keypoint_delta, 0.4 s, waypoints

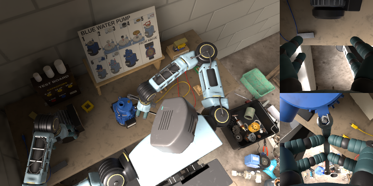R 63 1040 421, 0 100 0, 34 0 94, 4, tips 19 -10 108, 19 11 108, -19 10 109, -19 -8 108. L -313 986 255, 0 100 0, 88 0 48, 86, tips 19 51 131, 19 -51 131, -19 -51 131, -19 51 132. Base. Camera 2009, 3 89 45, 100 -4 0

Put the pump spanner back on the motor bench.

R503500504504499504497499497t500506496i500492494m500490492r500505496 L500500500503500503496500497t501499500i500500500m500499500r500501500 B500500500
